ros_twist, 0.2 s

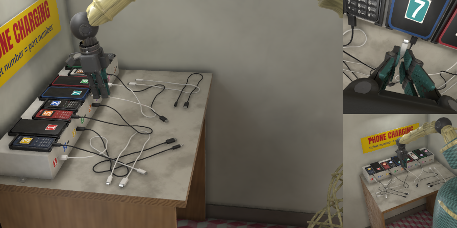R 890 -387 107, -10 3 -99, -32 -95 0, 11. Base. Camera 825 929 802, -11 -85 -52, -99 15 -4

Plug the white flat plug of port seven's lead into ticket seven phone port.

twist: {linear: {x: 0.008, y: -0.001, z: 0.000}, angular: {x: 0.00, y: 0.00, z: 0.00}}
gripper: {position: 0.000}
cmd_vel: {linear: {x: 0.000, y: 0.000}, angular: {z: 0.00}}
